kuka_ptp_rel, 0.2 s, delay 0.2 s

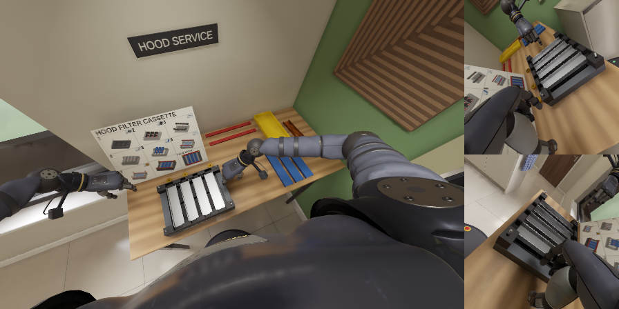R joints 45 47 -84 102 83 -43 -52, 378 -107 74, 0 0 -100, -7 100 0, 32, tips 15 14 124, 15 79 126, 6 44 74, -10 40 66, -22 39 60. L joints 69 69 -102 90 126 -48 -89, 438 329 137, 0 0 -100, -7 100 0, 40, tips 15 -9 124, 15 -84 126, 6 -44 74, -10 -40 66, -21 -39 60. Torso joints 931. Base. Head -18 58. Camera 116 -22 748, 50 -16 -85, -31 -95 0

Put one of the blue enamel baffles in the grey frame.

R: PTP_REL {A1 -2.05, A2 4.40, A3 2.59, A4 -2.99, A5 7.29, A6 -1.59, A7 -10.59}
R: GRIP(32.6)
L: GRIP(39.5)
